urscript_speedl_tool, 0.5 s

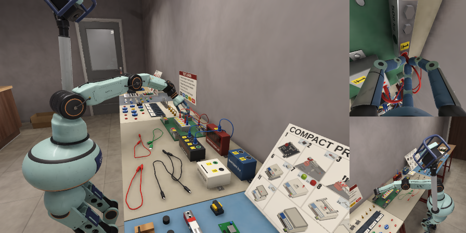R 92 430 1330, 61 77 -17, 76 -63 -17, 7, tips 0 -14 147, 8 6 146, -9 6 146. Base. Camera 499, 0 33 94, 100 1 0

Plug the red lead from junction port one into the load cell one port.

speedl(in_tool([0.001, -0.015, 0.015, 0.00, 0.00, 0.00]), a=5)
rq_move(255)
set_thumb([0.000, 0.000, 0.000])
set_index([0.000, 0.000, 0.000])
set_middle([0.000, 0.000, 0.000])
set_base([0.000, 0.000, 0.000])
